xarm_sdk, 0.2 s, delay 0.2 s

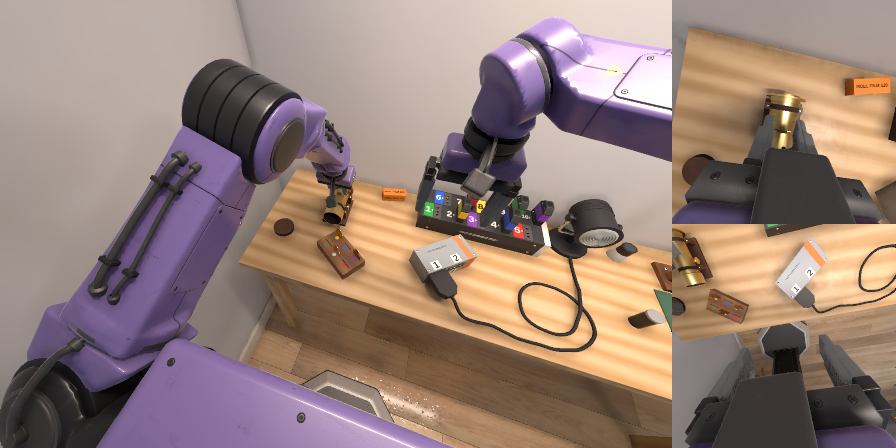R 444 -74 324, 0 0 -100, 0 -100 0, 94. L 646 185 97, 41 1 -91, 3 -100 0, 29. Camera 121 23 651, 57 19 -80, 31 -95 0
right.set_servo_cartesian([444.1, -74.4, 324.3, -180.0, 0.0, 0.1])
right.set_gripper_position(850)
left.set_servo_cartesian([645.6, 185.0, 97.3, -179.9, -24.0, 1.7])
left.set_gripper_position(263)

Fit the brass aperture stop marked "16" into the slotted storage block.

right.set_servo_cartesian([443.9, -74.4, 324.5, -180.0, 0.0, 0.1])
left.set_servo_cartesian([645.4, 185.2, 88.1, -179.9, -24.1, 2.0])
